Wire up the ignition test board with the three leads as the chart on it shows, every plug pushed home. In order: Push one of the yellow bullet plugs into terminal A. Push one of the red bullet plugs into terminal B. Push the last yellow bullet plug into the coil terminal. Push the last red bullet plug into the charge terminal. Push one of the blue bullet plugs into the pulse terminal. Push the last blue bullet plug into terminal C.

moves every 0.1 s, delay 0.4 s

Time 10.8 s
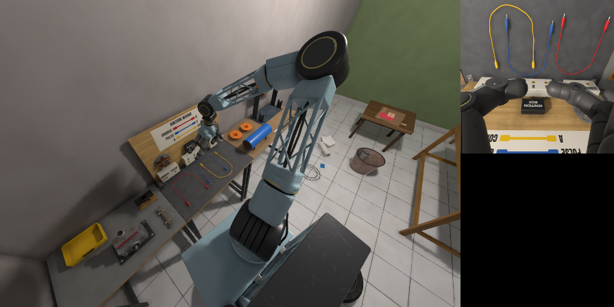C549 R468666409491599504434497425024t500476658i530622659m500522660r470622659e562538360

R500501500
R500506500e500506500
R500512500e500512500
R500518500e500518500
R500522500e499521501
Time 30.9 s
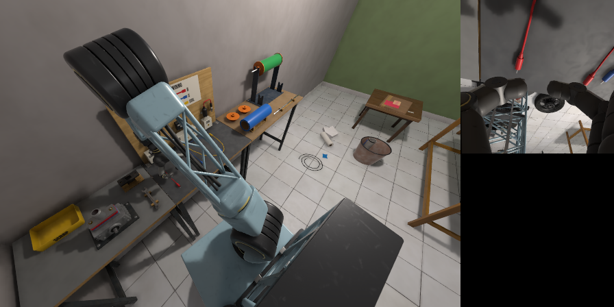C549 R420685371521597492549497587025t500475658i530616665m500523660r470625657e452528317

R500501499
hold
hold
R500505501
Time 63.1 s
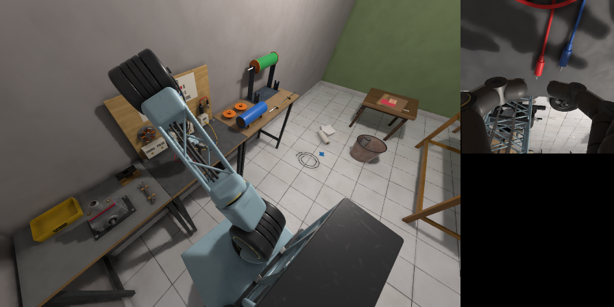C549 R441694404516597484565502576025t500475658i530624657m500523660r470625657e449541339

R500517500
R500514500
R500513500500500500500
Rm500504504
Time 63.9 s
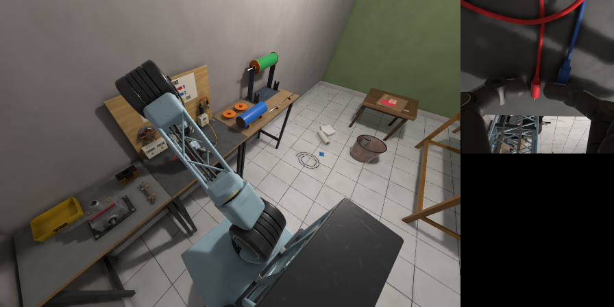C549 R440705407514598483571501570019t500475658i530625657m500517655r470625657e445549345

R500507499t500506500m500502506
R500504500t500506500m500501505
Rt500506500m500501505
R500504499t500505500m500500504
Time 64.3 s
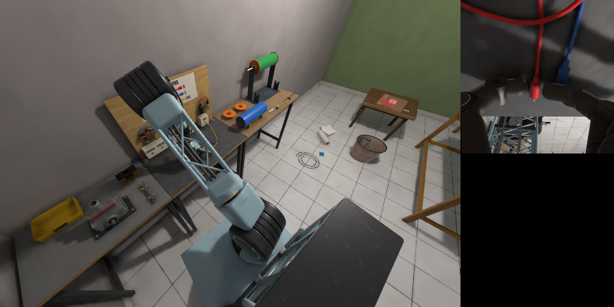C549 R441705407515598484572500570018t500475658i530625657m500516654r470625657e444549344

R500500499t500504500m500500504
R500496499t500504500m500500504
R501490500t500504500m500499503
R501484500t500504500m500496501
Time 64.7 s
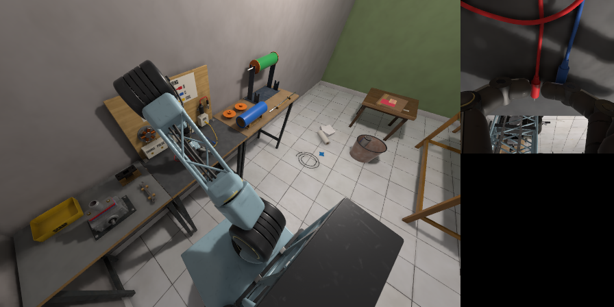C549 R441704406515598484572501570012t500480658i530625657m500515656r470625657e445549344

R500480500t500505500m500495500
R500480499t500505500m500495500
R500487500t500501499m500497499
R500495500t500507495i500495504m500488493r500496503
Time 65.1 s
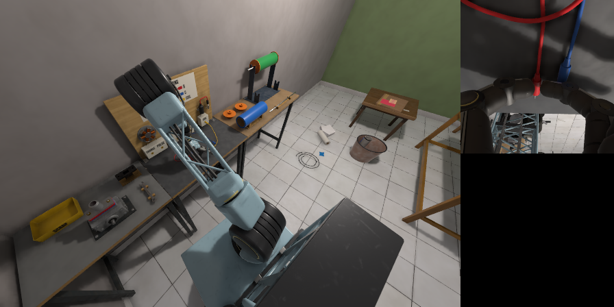C549 R441703406514597483571502570005t500485658i530625657m500513660r470625657e446547344

R500500500t500505497i500493506m500491495r500493506
Rt500501499i500493506m500497499r500493506
Ri500494505m500499499r500494505
R500497500t500497500i500498501m500503500r500498501
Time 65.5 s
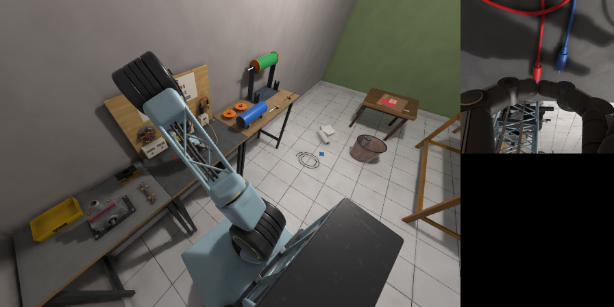C549 R441695406514597482571503570000t500489659i530625657m500509661r470625657e448543341

R500495500t500490501i500504497m500510500r500504496
R501495500t500486502i500508493m500514500r500508493
Rt500488500i500508494r500508494
hold
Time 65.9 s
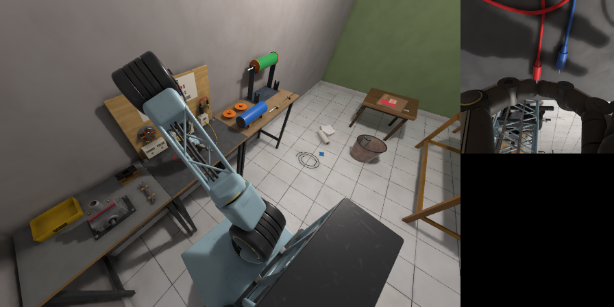C549 R441695406514597482571503570000t500489658i530617663m500508660r470618663e448543341

Rt500497499
hold
hold
R500507500
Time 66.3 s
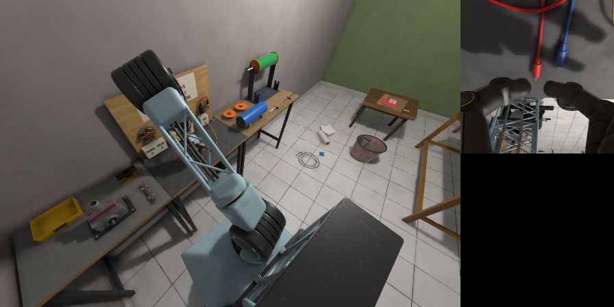C549 R441694406514597482571503570019t500478659i530623659m500520660r470623658e449542340

R500515500500501500500
R500521500
R499522500
R499519500
R500517500
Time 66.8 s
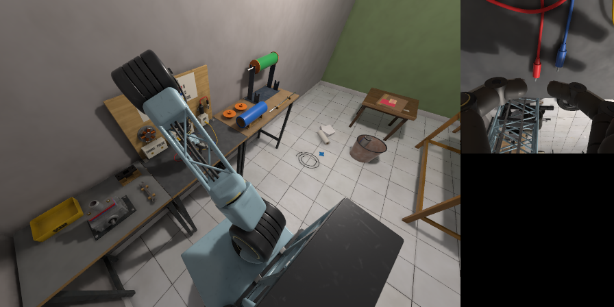C549 R441694406514597482571503570025t500475658i530625657m500523660r470625657e449543341

R501513500
R500512500m500502503
R500512499m500504505
Rm500506507
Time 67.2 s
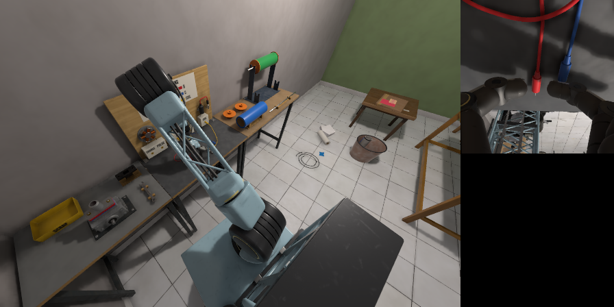C549 R441703406514597482572503570025t500475658i530625657m500523660r470625657e446548344

Rm500508509
Rm500509510
Rm500511511
R500510499m500512511
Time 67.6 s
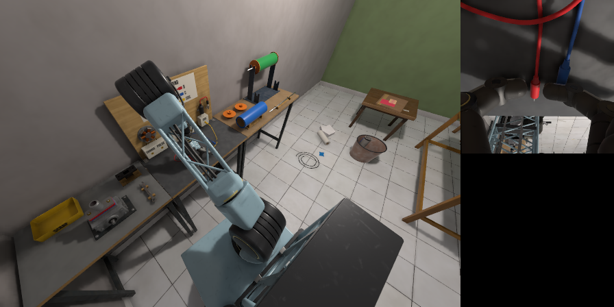C549 R441705407515598484572501569019t500475658i530625657m500517654r470625657e445549345

Rm500513511
Rt500503500m500508508
R501508500t500506500m500501504
R501505500t500506500m500499503
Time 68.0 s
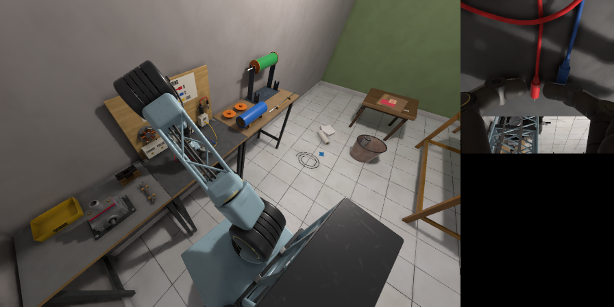C549 R441705407515598484572500569019t500475658i530625657m500517655r470625657e444549344

Rt500506500m500499503
R500504499t500505500m500499503
R500501499t500504500m500499503
R500497499t500504500m500499503
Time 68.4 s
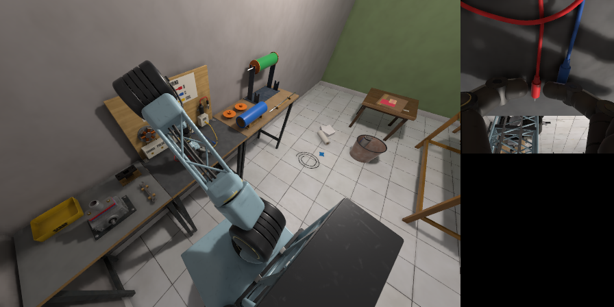C549 R440704406515598485572500569017t500477658i530625657m500517657r470625657e444549344

R501491499t500504500m500498503
R501485500t500505499m500497501
R500480500t500505499m500495500
R500479500t500505500m500495500
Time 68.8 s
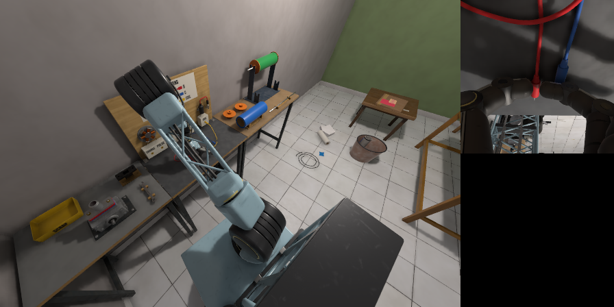C549 R441704406515598483572501570007t500482658i530625657m500513657r470625657e445548344

R500485500t500499500m500499500
R500494500t500501499i500497503m500497498r500498502
Rt500502499i500495505m500496498r500495504
Rt500505497i500494505m500493496r500495505
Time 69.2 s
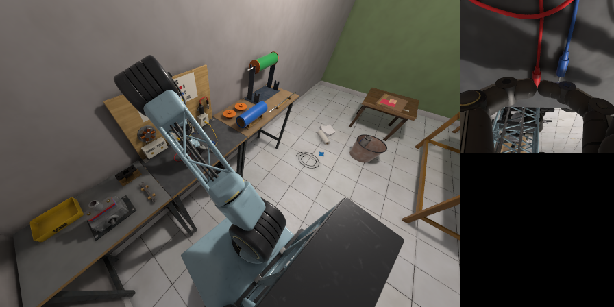C549 R441699406514597482572503570000t500487658i530625657m500510660r470625657e447545342

Rt500504498i500493506r500492506
R500498500t500500499i500497502m500498498r500497503
R500495500t500493500i500503498m500507499r500502498
Rt500487501i500505495m500514501r500507494
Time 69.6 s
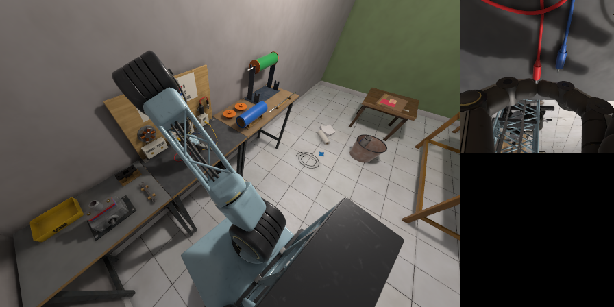C549 R441695406514597482572503570000t500488658i530623659m500508660r470623658e449543341

Rt500488501i500510491m500514501r500507494
Rt500491500
R500500500i500506494
Ri500503497
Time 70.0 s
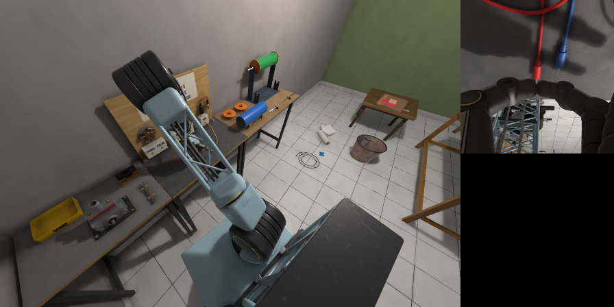C549 R441695406514597482572503570000t500488658i530617664m500508660r470618663e449543341

Ri500503497
Ri500503497
R501502500500503500500i500503497
R501505500500507500500
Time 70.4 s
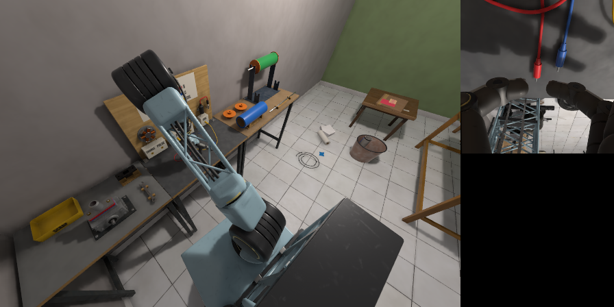C549 R441694406514597482572503570022t500476658i530621660m500522660r470625657e449542340

R501509500500512500500i500503497
R501511500500516500500i500503497
R502512499500517500500i500503497
R501513499500516500500
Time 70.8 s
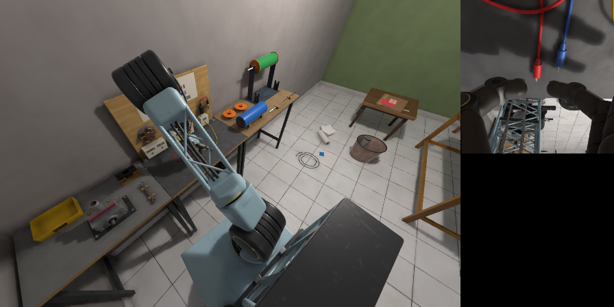C549 R441694406513597482574503567025t500475657i530619662m500523660r470625657e449542341

R501516499500511500500i500505496
R500520500500506500500e493512507
R500519500e493512506
R500514500i500504496
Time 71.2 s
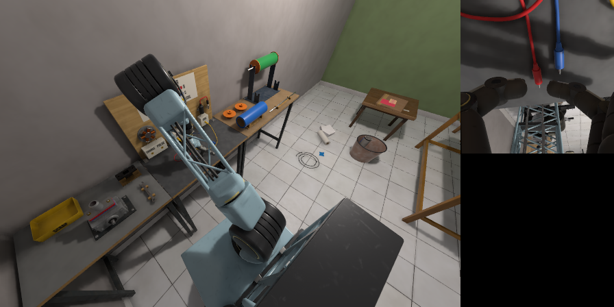C549 R441699406509597479587502550025t500475658i530616664m500523660r470625657e448545343

R501510499i500503497
Ri500499501
Ri500498502
R501506500i500498501
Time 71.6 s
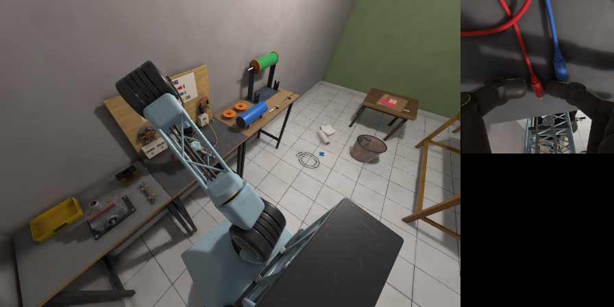C549 R441705406509597479591501542025t500475658i530624658m500523660r470625657e445550345

Rt500500501i500499500
hold
Rt500500502i500497502
Rt500501501i500501499m500499501
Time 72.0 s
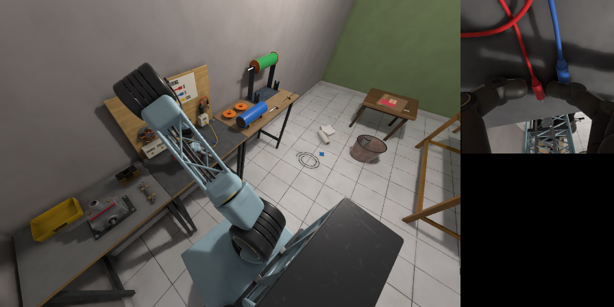C549 R441706406510598481591499542024t500475657i530625657m500522659r470625657e443550344

Rt500504501m500496501
Ri500501500
Rm500496501
Rt500503501m500496501
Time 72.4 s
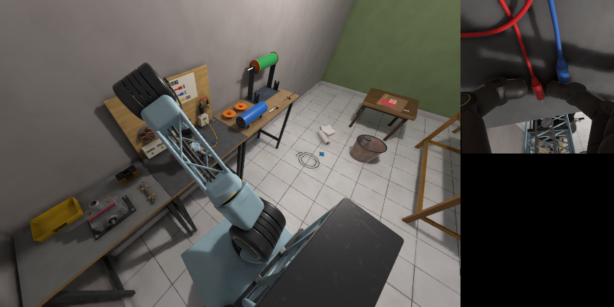C549 R441706406510598481591499543024t500475657i530624657m500522659r470625657e443550344

Rm500496501
Rt500502501m500496501
Rt500503501m500496501
Rm500496501
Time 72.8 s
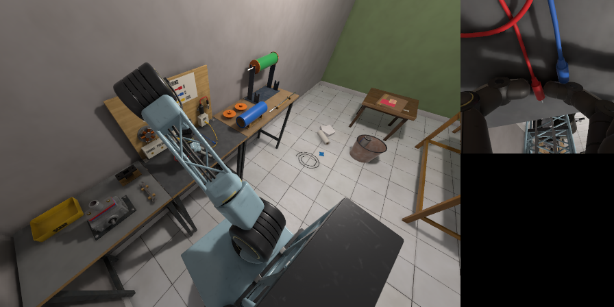C549 R441706406509598480591500542016t500479657i530626655m500518659r470625657e443550345

Rt500501499i500497503m500496498r500499501
Rt500508495i500493506m500485491r500496503
Rt500514491m500476483r500492507
R501504500t500516491m500475482
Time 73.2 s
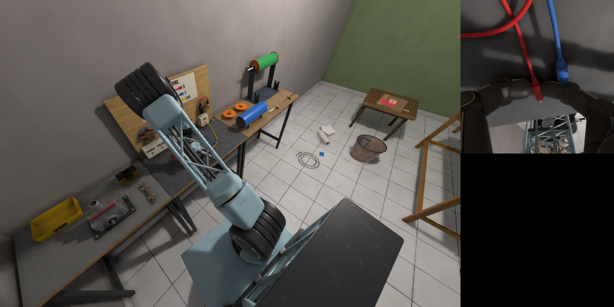C549 R441706406509598480591500542010t500481657i530627655m500514659r470625657e444550345

R501500500t500517492m500474483r500492506
R500495500i500493506r500492506
R500489500i500493506m500473482r500492506
R500484499i500493506m500473481r500492505
